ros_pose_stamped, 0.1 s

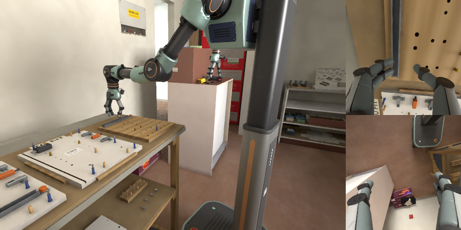R 346 -382 280, 0 0 -100, 0 100 0, 126, tips 0 -75 146, 12 74 147, -12 74 147. L 582 310 93, 5 1 -100, -97 -23 -5, 41, tips 0 30 146, 12 -29 147, -12 -29 146. Base. Camera -332 864 393, 63 -72 -29, -76 -65 0
right_pose: {position: {x: 0.3464, y: -0.3820, z: 0.2802}, orientation: {x: 0.000, y: 1.000, z: 0.002, w: 0.001}}
right_gripper: {position: 0.1261}
right_thumb: {thumb_x: 0.0000, thumb_y: -0.0749, thumb_z: 0.1456}
right_index: {index_x: 0.0115, index_y: 0.0736, index_z: 0.1467}
right_middle: {middle_x: -0.0115, middle_y: 0.0736, middle_z: 0.1467}
left_pose: {position: {x: 0.5818, y: 0.3103, z: 0.0927}, orientation: {x: -0.784, y: 0.620, z: -0.015, w: 0.018}}
left_gripper: {position: 0.0413}
left_thumb: {thumb_x: 0.0000, thumb_y: 0.0298, thumb_z: 0.1457}
left_index: {index_x: 0.0115, index_y: -0.0287, index_z: 0.1466}
left_middle: {middle_x: -0.0115, middle_y: -0.0285, middle_z: 0.1465}
base: {forward: 0.0000, left: 0.0000, turn_left: 0.000}

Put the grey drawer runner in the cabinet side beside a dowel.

right_pose: {position: {x: 0.3526, y: -0.3805, z: 0.2791}, orientation: {x: 0.000, y: 1.000, z: 0.001, w: -0.002}}
left_pose: {position: {x: 0.5870, y: 0.3119, z: 0.0890}, orientation: {x: -0.784, y: 0.620, z: -0.014, w: 0.016}}
left_gripper: {position: 0.0419}
left_thumb: {thumb_x: 0.0000, thumb_y: 0.0300, thumb_z: 0.1456}
left_index: {index_x: 0.0115, index_y: -0.0288, index_z: 0.1465}
left_middle: {middle_x: -0.0115, middle_y: -0.0289, middle_z: 0.1472}
base: {forward: 0.0008, left: 0.0001, turn_left: 0.000}
